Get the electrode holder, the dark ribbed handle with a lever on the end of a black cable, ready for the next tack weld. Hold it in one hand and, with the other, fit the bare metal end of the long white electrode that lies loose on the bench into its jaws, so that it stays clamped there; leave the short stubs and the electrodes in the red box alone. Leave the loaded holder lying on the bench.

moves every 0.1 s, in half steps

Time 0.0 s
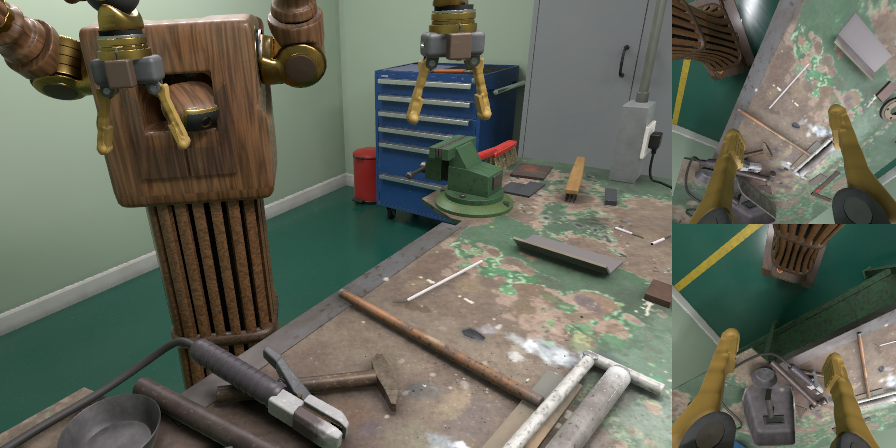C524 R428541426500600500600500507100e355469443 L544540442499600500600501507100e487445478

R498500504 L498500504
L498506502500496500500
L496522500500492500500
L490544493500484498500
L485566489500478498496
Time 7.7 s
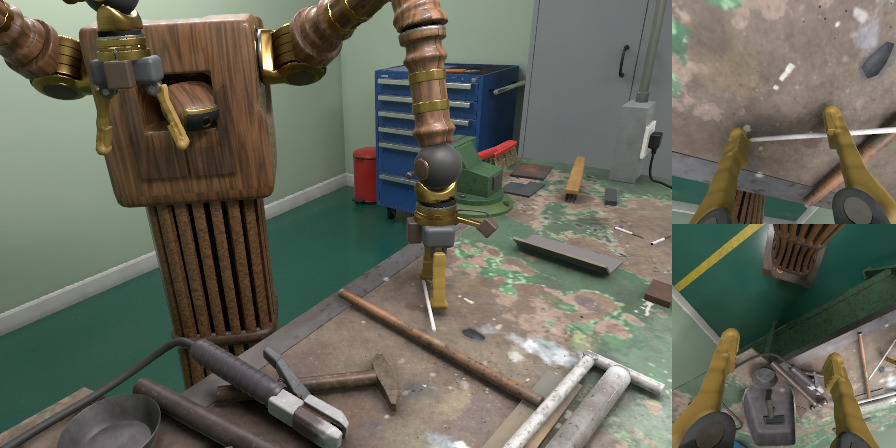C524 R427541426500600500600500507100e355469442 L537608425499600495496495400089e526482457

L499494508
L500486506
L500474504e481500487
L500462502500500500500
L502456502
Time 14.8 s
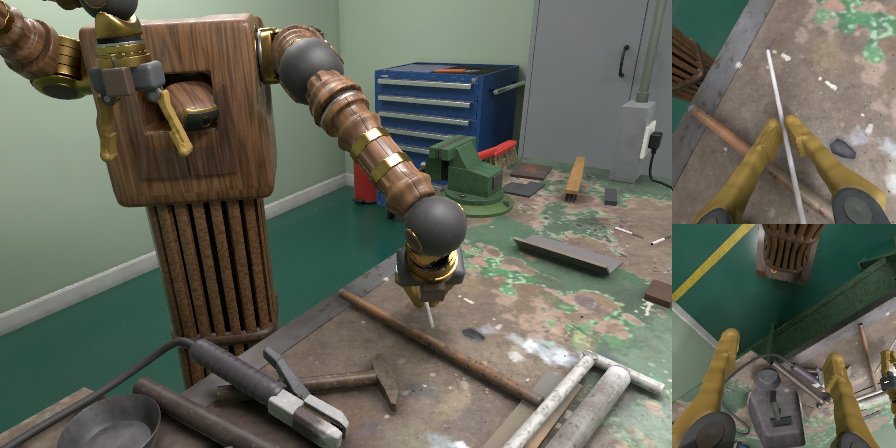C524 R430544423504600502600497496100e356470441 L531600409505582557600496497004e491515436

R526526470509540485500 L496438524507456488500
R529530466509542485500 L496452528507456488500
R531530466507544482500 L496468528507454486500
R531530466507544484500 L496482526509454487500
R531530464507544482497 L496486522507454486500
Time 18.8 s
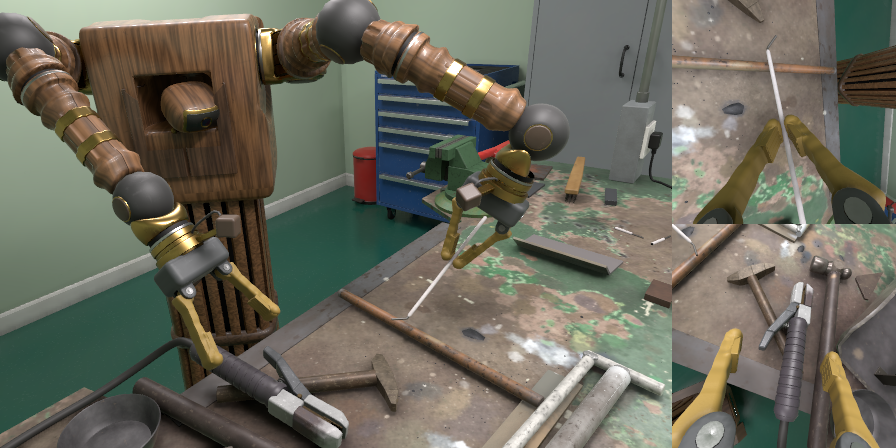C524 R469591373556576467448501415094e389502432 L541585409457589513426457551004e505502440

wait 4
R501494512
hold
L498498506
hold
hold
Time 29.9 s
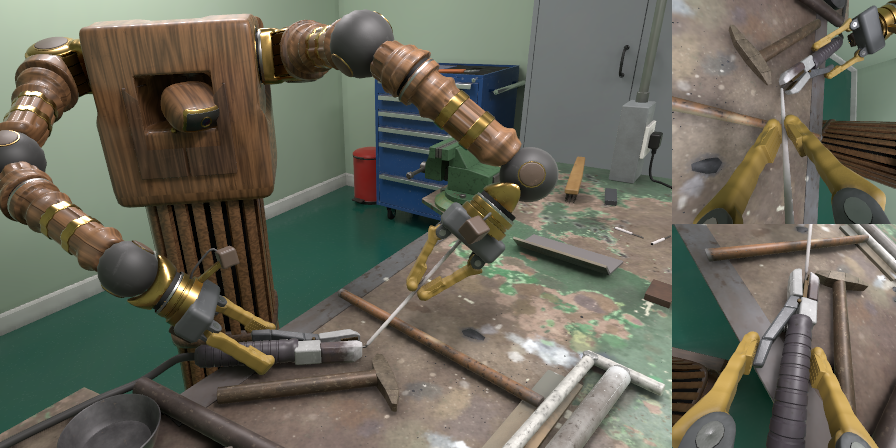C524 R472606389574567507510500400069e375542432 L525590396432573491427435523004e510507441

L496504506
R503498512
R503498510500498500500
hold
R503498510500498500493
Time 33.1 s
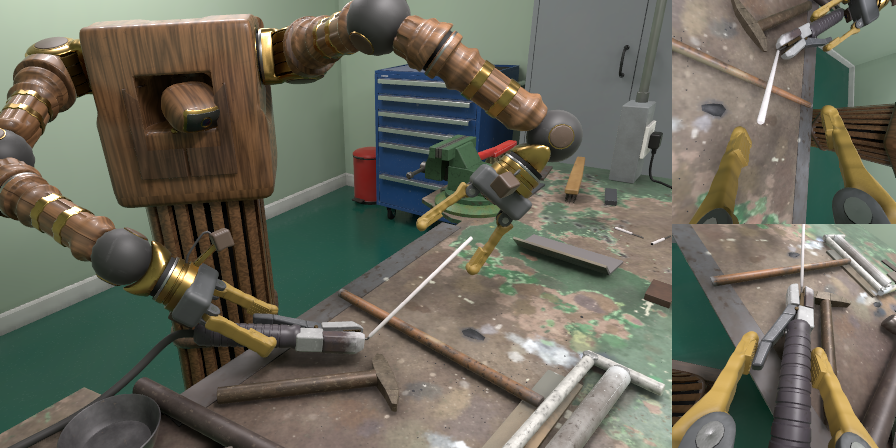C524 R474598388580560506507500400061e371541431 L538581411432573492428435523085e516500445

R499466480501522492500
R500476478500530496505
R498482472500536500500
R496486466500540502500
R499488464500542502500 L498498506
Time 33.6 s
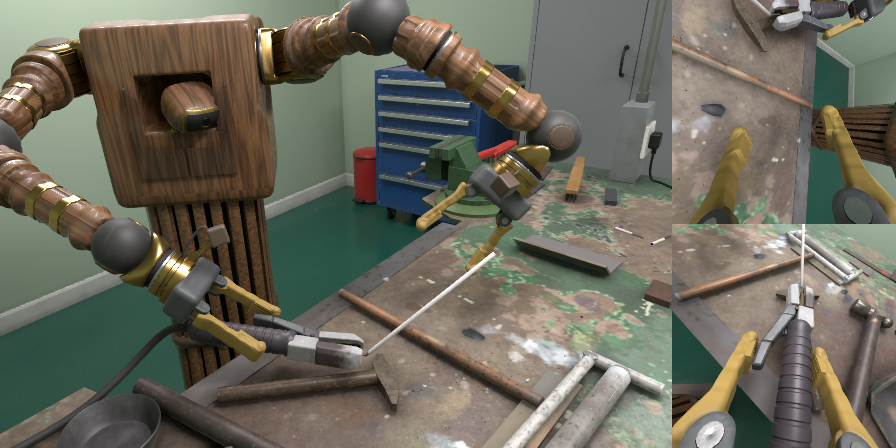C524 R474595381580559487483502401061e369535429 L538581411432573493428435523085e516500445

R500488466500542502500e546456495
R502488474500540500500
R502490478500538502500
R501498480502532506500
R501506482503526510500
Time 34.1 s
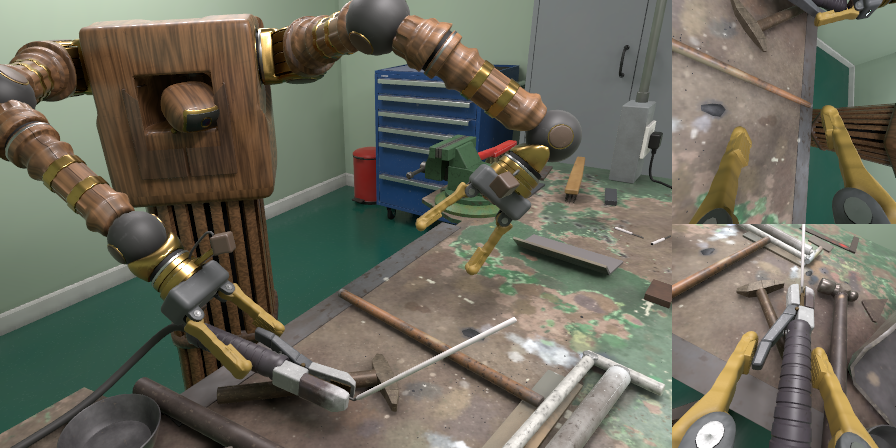C524 R473596373571562466456502410062e380518428 L538581411432573493428435523085e516500445

R503514490505518514500
R502516498505512514500
R502516506505508512500
R499514510505504510500
R499512512505502508500
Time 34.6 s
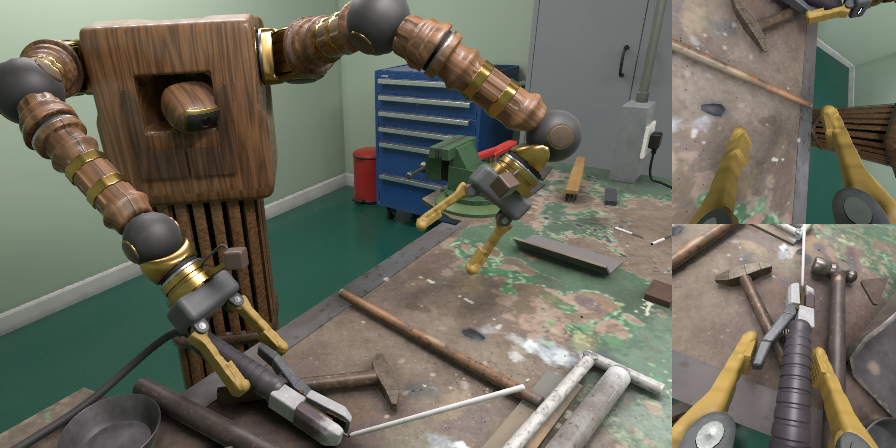C524 R473600370562570464449502414062e390516431 L538581411432573492428435523085e516500445

R497514514505500510500
R499508512
hold
hold
hold
R501490512498500498500
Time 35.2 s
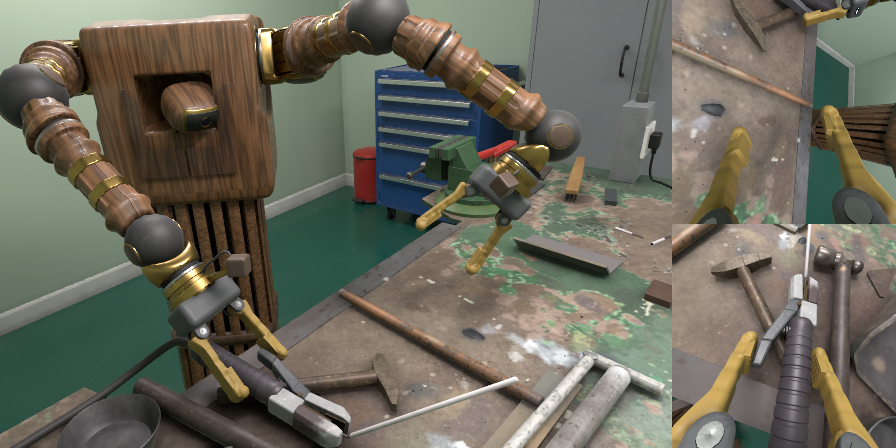C524 R473602370560572466448502415062e390519432 L538581411432573492428435523085e516500445

hold
hold
R503490512498498500500
hold
R503490514498498500525
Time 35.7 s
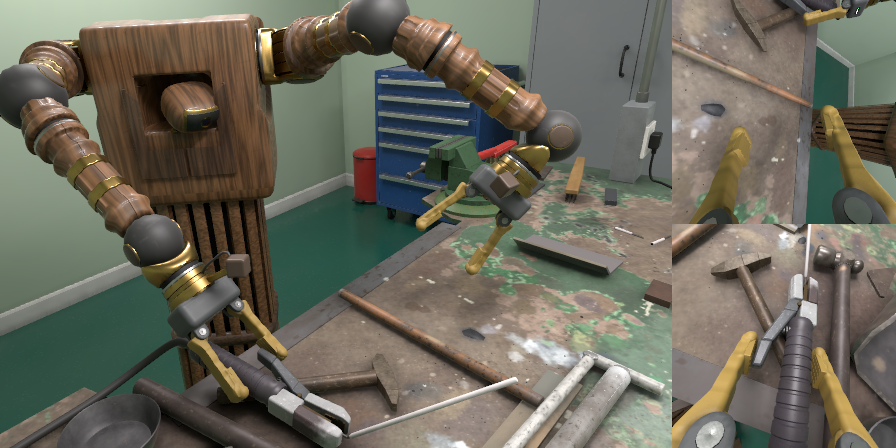C524 R473602370560572466448503415062e390519431 L538581411432573493428435523085e516500445

R503492512
R503492512498500500500
R503494514
hold
R499488518498500502500
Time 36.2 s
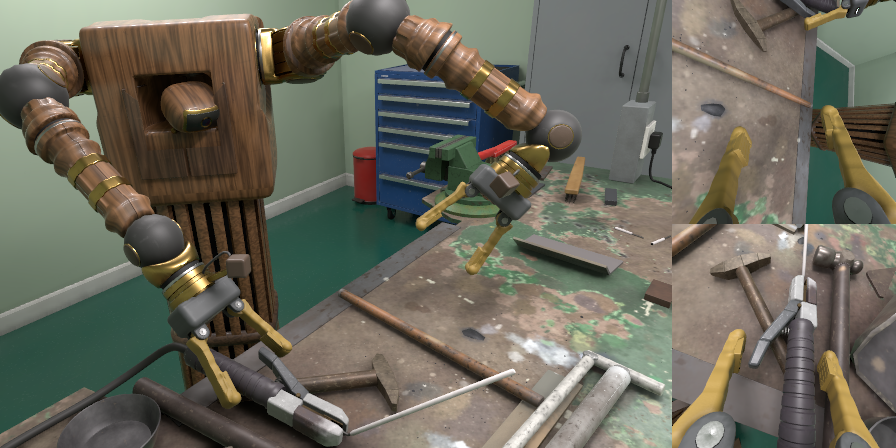C524 R473602369560572465448502415087e390519431 L538581411432573492428435523085e516500445

R492478522498500504500
R486464525
R482452527
R478442528
R476432528
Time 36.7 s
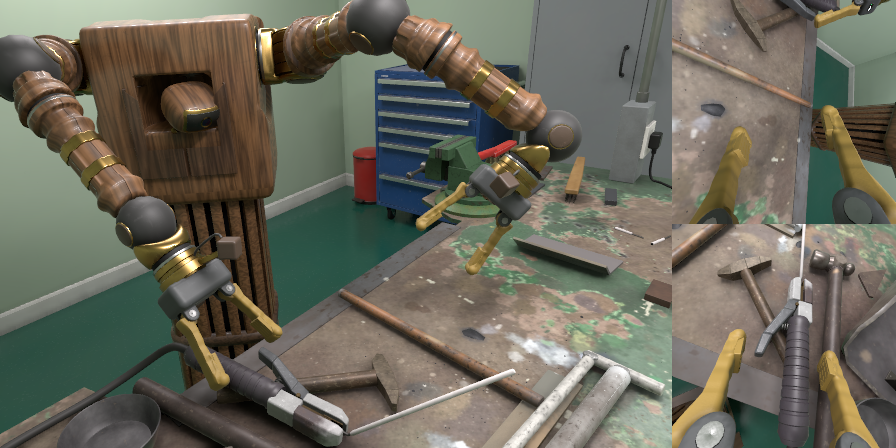C524 R469596372558573465447501415087e390507432 L538581411432573493428435523085e516500445

R476424530
R474418530
R476424528
R482436527
R490456521
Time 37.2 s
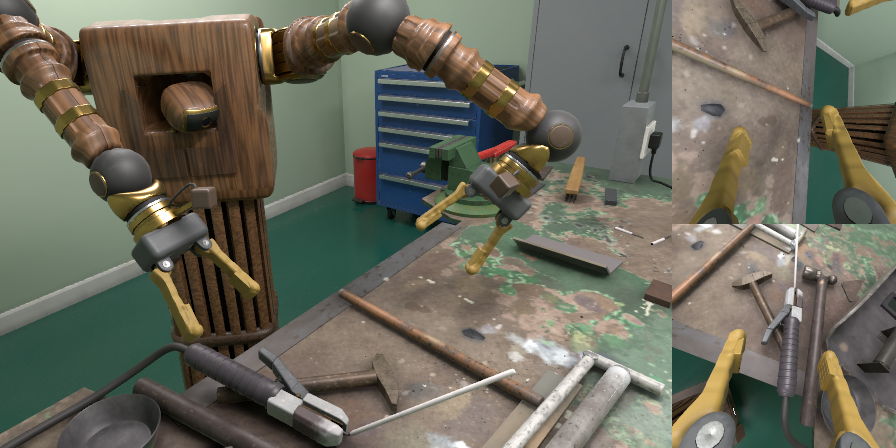C524 R463582375558573464447501415087e385490434 L538581411432573493428435523085e516500445

R497476516
hold
hold
hold
hold
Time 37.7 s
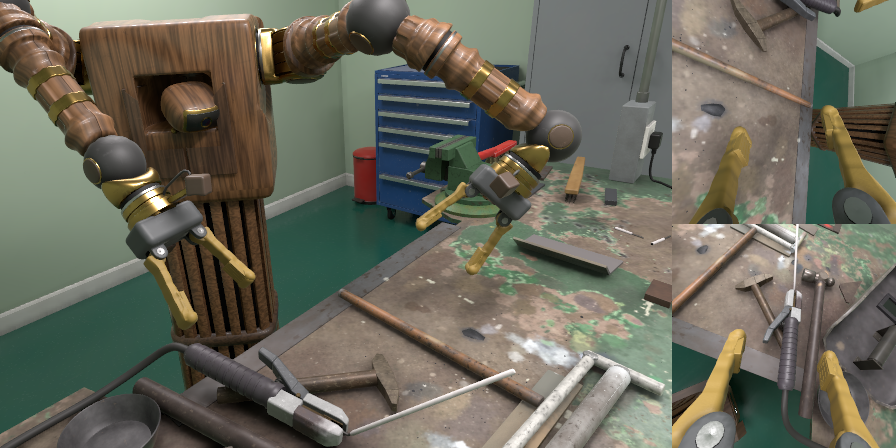C524 R462578376558573465448501415087e384487435 L538581411432573493428435523085e516500445

hold
hold
hold
hold
hold
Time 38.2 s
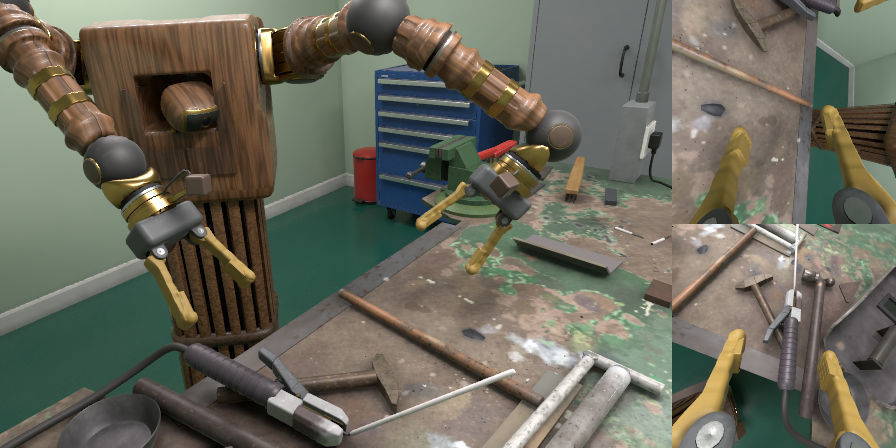C524 R462578376558573465448501415087e384488435 L538581411432573492428435523085e516500445

done
